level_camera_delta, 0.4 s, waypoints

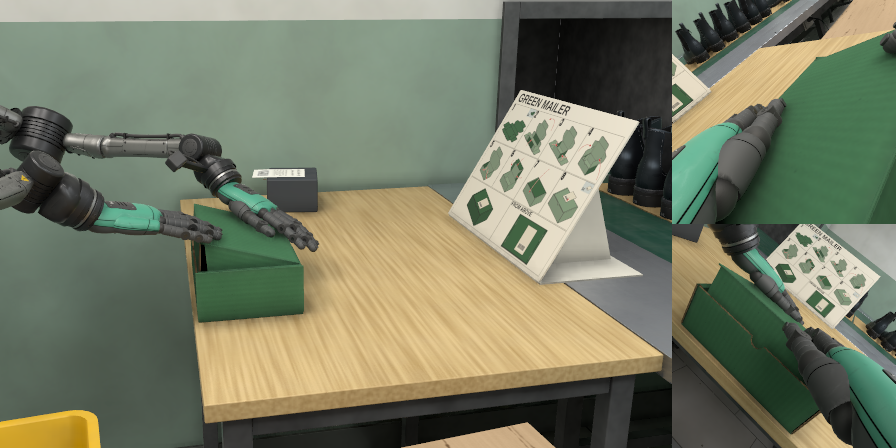R -267 387 1056, 20 96 21, 83 -28 49, 29, tips 56 104 74, 26 144 96, 4 153 102, -18 145 97, -40 124 84. L -136 429 1215, 5 96 -28, -91 16 38, 29, tips 56 -104 74, 27 -143 97, 4 -153 102, -18 -144 97, -40 -123 85. Base. Camera 1211, 0 29 96, 100 0 0

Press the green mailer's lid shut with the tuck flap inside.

R487517497497500517499t500500500i500499501m500499501r500500500l500500500 L499502500501500500501t500501502i501501500m500500500r500499499 B500500500
